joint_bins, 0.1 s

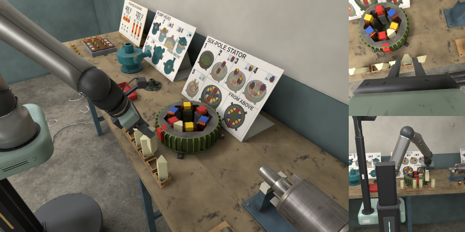R joints 84 19 38 119 23 25 -64, 417 -342 181, 51 -5 -86, -10 -100 0, 35. Torso joints 490. Camera 222 -854 656, 39 68 -62, 86 -52 -3

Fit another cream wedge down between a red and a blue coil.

114 122 121 127 122 127 151 58 128
